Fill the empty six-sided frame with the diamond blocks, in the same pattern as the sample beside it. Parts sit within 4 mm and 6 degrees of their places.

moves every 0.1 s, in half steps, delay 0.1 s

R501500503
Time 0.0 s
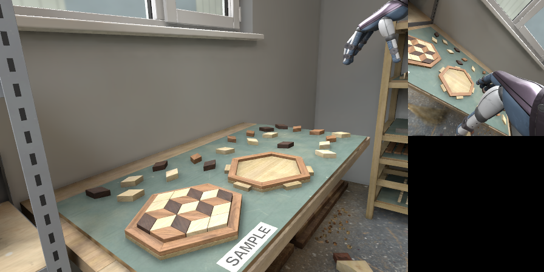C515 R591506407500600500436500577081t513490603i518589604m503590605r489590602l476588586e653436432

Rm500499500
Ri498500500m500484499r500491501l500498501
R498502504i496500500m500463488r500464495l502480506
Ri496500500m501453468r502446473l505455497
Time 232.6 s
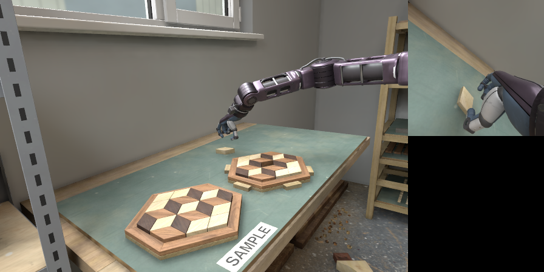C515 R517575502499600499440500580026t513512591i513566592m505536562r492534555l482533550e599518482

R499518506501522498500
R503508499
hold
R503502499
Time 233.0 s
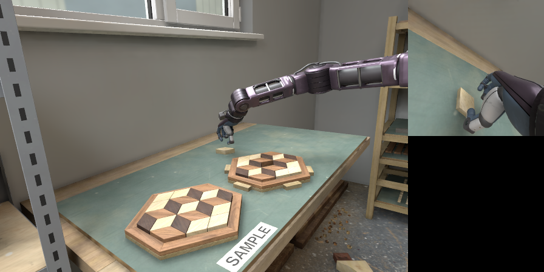C515 R515580504500600500455500589026t513512591i513566592m505536562r492534555l482533550e594521477

hold
hold
hold
R503506499
R503516499
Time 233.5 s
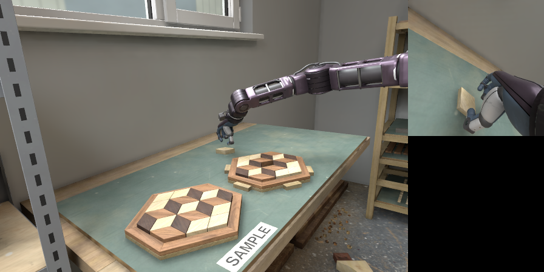C515 R515580504500600500455500589026t513512591i513566592m505536562r492534555l482533550e593521477

R503526499501500503500
R504530500
R505526498
R503516499
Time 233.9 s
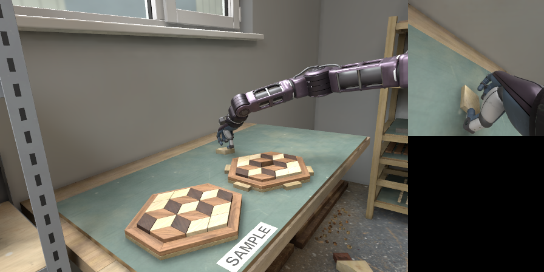C515 R515585504499600501455499589026t513512591i513566592m505536562r492534555l482533550e593524476

hold
hold
hold
Rt501505500i501495500
hold
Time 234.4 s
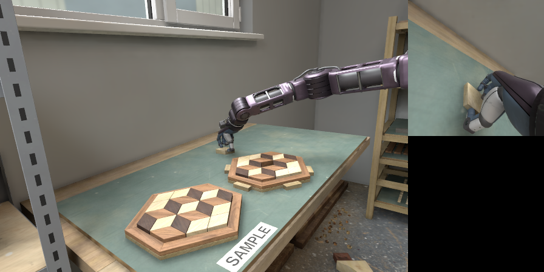C515 R515587504499600501455499589026t513512591i513566592m505536562r492534555l482533550e593525476

Ri501495500
Rt499500500i500499500
Rt499500499i500497499
Rt500502499i501495498m500500498r500500498l501500498
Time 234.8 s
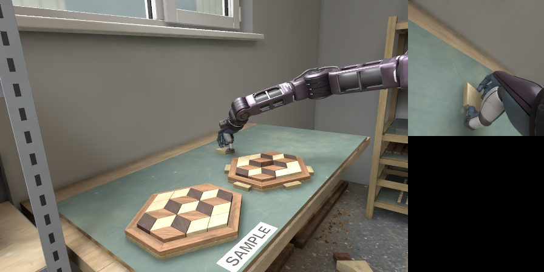C515 R515587504499600501455499589021t514516591i514562592m505536562r492534555l482533550e593525476

R504494500m500500497
R504480500t501505499i501495499r500500498
R504460495501496498500m500500497r500500498l500500498
R509442486502486496500t500506499i500494499r500500498
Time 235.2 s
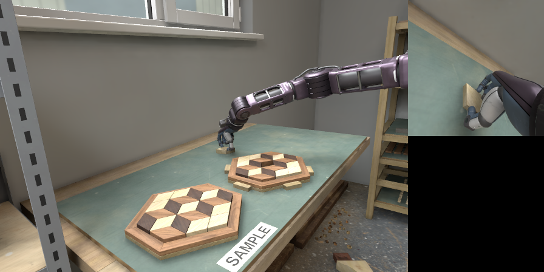C515 R515585504499600501455499589020t514516591i514561591m505536559r492534553l482533548e593524476

R524438463503472495500t500507498i501493498m500500497r500500498l500500498e533458533
R542446431503460493500i501492497r500500498l500500498e551452542
R556464405506456492500
R562482392506454492500t500508498i501491497m500500498r500500498l500501498
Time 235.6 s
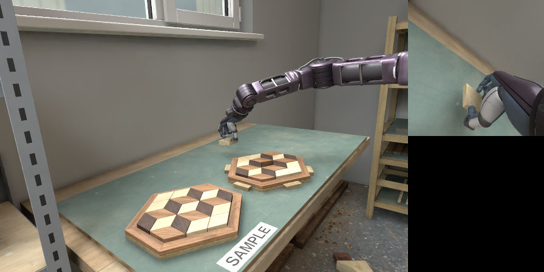C515 R519574496502600503440499580020t514516591i514561592m506536556r492534551l482533546e600516483

R566496390506452492500
R566502390508452493500m500501498r500501498l500501498
R565502391510452494500e515494510
R562504392510452494500
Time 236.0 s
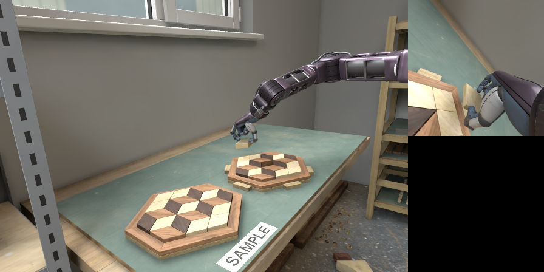C515 R532572475505599510418498557020t514516591i514561592m506537554r492534549l482534544e609513488

R557510403507456494500
R547518420507460494500m500501499r499501499
R531520448504470495500
R518518471504480497500
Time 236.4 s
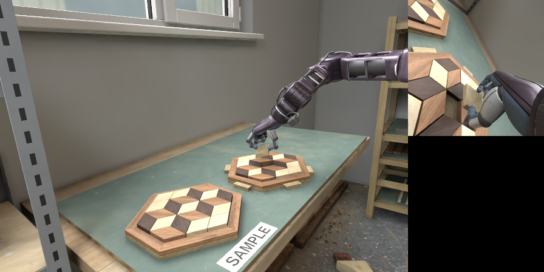C515 R543573456504598519404498529021t514516591i514561592m505538553r492535548l482535543e610513489

R510514489500490500500
hold
hold
R502500501500500500500
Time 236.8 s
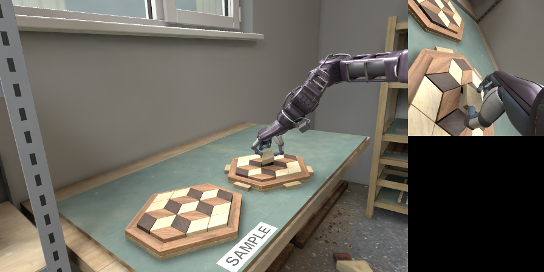C515 R545576452503598520402499520021t514516591i514561592m505538553r491536547l482535543e610515489

hold
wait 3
R504502502503500499500
R503506504503498499500
R503510504503498499500
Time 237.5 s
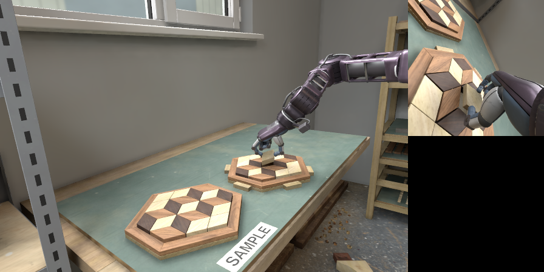C515 R545576452503598521402499519021t514516591i514561592m505538553r491536547l482535543e610515489

R503510504
R498508499
R495506496497500501500e482476491
R497506496490500502500
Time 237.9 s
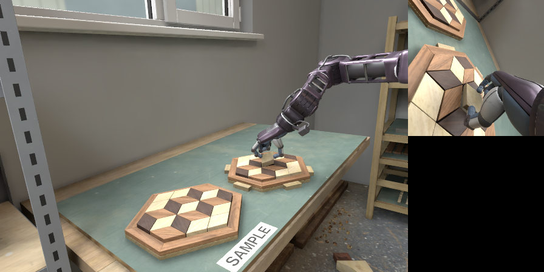C515 R544578452504598522402499519021t514516591i514561592m505538553r491536547l482535543e609516489

R501506503482500505500
R506510507475500506500
R505510509471500506500
R505514509471500504500
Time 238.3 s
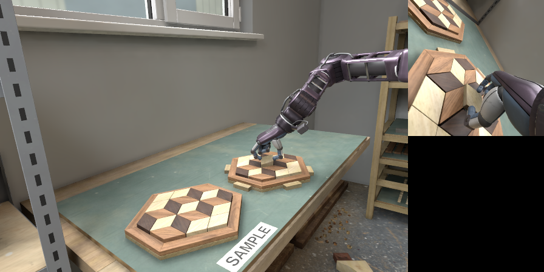C515 R544580452501600509402499519021t514516591i514561592m505538553r491536547l482535543e612514490

R506516507476500504500
R505514504485500504500
R505508503
R504504502
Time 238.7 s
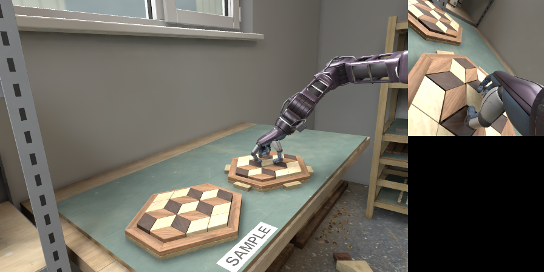C515 R544583453498600495402499519021t514516591i514561592m505538553r491536547l482535543e618517492

hold
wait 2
Rt500504499i501496499
R502502501t501500500i500499500
R502498501t500498500i500502500
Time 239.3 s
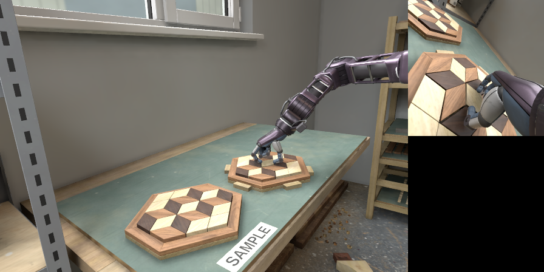C515 R545583453498600495402499519021t514516591i514561592m505538553r491536547l482535543e618517492

R502494501t499495500i499505500
R502482501t499496500i499506500m500500501r500500501l500500501
R504468500m500499504
R505446503500502500500i500501499m500498506r500498505l501499504
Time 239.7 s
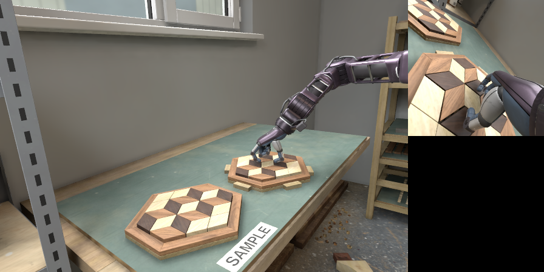C515 R544582453498600495402499519027t513512591i513565592m505538553r491536548l482535543e619516493

R510426507503506499500t500501499m500499506r500499503l500499503
R524408525503508499500m500500505e533448509
R543402545503508499500m500500504r500500502l501499503
R564426570503510499500
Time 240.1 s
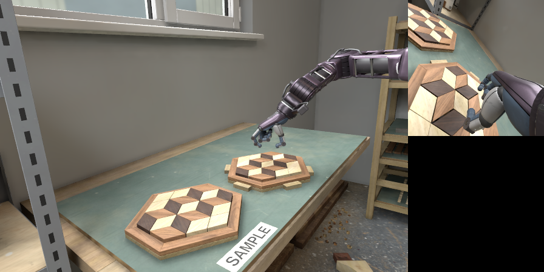C515 R546568455498600496402499522026t513512590i513566591m505537560r491534551l481534547e623509494

R580458589504510497500
R587486597504510497500r500500502l500500501
R583498595503510499500l500500501
R570508577503508499500
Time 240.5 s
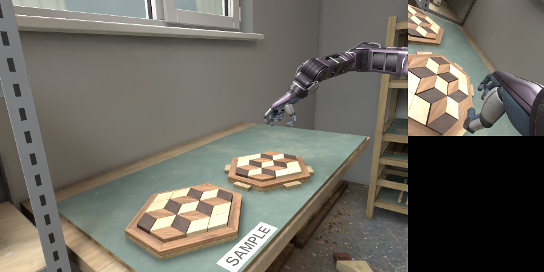C515 R561558471499600498404500529026t513513590i513566591m505536562r491534554l482533549e645507497

R554512559504508497500r500500501
R533514538
R517512519
R507508508502502501500
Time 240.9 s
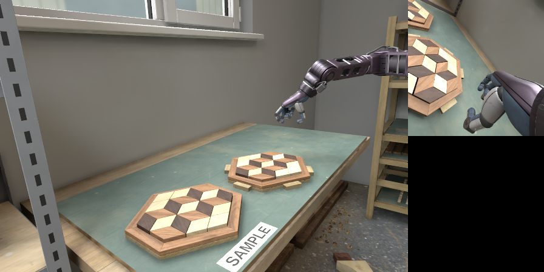C515 R572559484500600500406500534026t513513590i513566591m505536562r491534555l482533550e660512496

R504504502
R503502499500500500500
hold
hold
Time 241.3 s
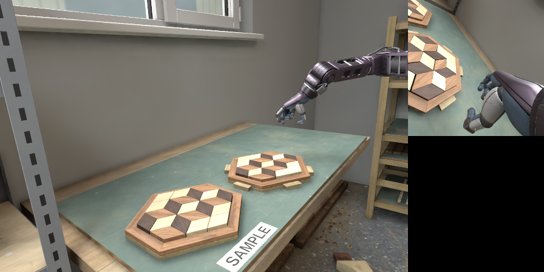C515 R573561485500600500406500534026t513513590i513566591m505536562r491534555l482533550e661512496

hold
hold
hold
hold
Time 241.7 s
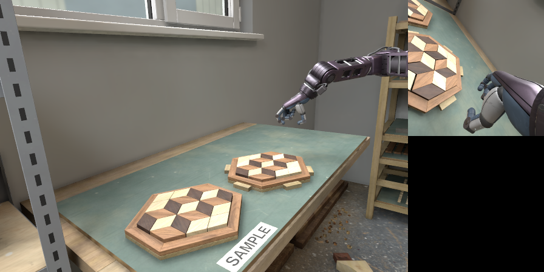C515 R573561485500600500406500534026t513513590i513566591m505536562r491534555l482533550e661512496

hold
hold
hold
hold
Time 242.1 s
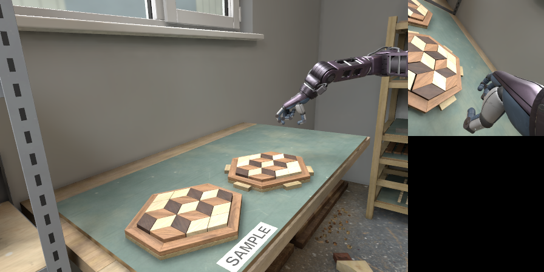C515 R573561485500600500406500534026t513513590i513566591m505536562r491534555l482533550e661512496

done
